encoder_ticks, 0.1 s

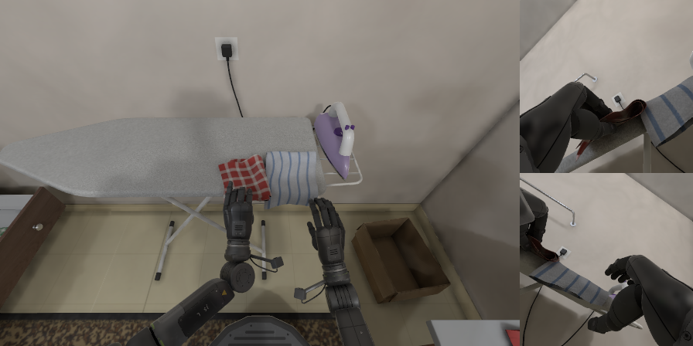R joints -18 -1 -2 90 -13 44 12, 411 -149 861, 96 18 -21, 20 4 98, 81, tips 15 -1 124, 21 95 125, 4 95 125, -13 95 121, -27 93 108. L joints 5 11 -49 84 -118 -57 123, 465 37 893, 98 -2 -21, -21 0 -98, 0, tips 15 -34 127, 22 -49 125, 4 -49 127, -12 -47 121, -28 -90 109. Torso joints 344. Base. Head 0 49. Camera 72 0 1438, 65 0 -76, 0 -100 0
1841,2036,2022,3076,1898,2550,2180,81,15,-1,124,21,95,125,4,95,125,-13,95,121,-27,93,108,2106,2171,1489,3007,702,1398,3445,0,15,-34,127,22,-49,125,4,-49,127,-12,-47,121,-28,-90,109,344,0,0,2048,2048,2603

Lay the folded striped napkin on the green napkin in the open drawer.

1840,2036,2022,3077,1898,2550,2180,81,15,-1,124,21,95,125,4,95,125,-13,95,121,-27,96,106,2096,2170,1502,3042,721,1421,3410,0,17,-60,118,20,-39,121,5,-43,123,-12,-47,121,-28,-91,109,344,0,0,2048,2048,2602
